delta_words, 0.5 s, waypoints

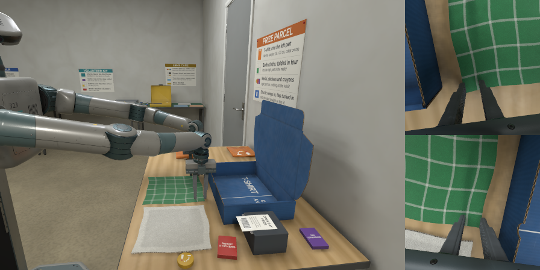R -5 521 895, -1 100 0, 99 1 14, 32. L -37 521 1130, 0 100 0, -99 0 -14, 29. Base. Camera 1302, 0 26 97, 100 -1 0

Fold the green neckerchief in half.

R down 10 tipright 1 close 3 L down 9 near 1 tipaway 0 B500500500
